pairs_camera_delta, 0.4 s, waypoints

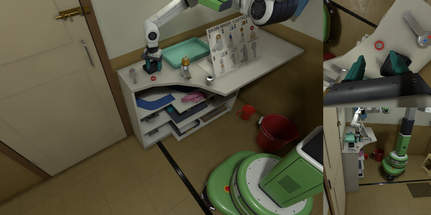R -46 -243 1115, 3 64 77, -94 -25 25, 63. Base. Camera 1587, -4 -64 -77

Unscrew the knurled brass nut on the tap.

position x=+37 y=-47 z=-45 rotation rx=+0.5 ry=+16.6 rz=+19.2 | base forward=+0 left=+0 turn_left=+0.0
